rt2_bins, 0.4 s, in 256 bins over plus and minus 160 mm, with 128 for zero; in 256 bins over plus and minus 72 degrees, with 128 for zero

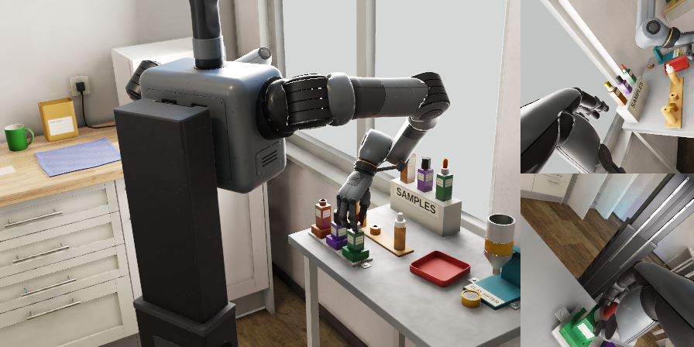R 410 -158 114, -4 0 -100, -98 18 4, 19, tips 17 27 124, 25 62 126, 6 63 125, -13 40 67. L 683 171 286, 8 -26 -96, -27 92 -27, 96, tips 17 13 122, 29 -106 123, 6 -107 125, -18 -107 121. Camera -948 -857 898, 74 55 -38, 58 -82 -6

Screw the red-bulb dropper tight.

0 128 128 127 128 128 86 252 130 144 123 127 120 125 128 123 125 128 128 126 128 128 128 128 128 128 0 128 128 128 128 128 128 128 128 128 128 128 128
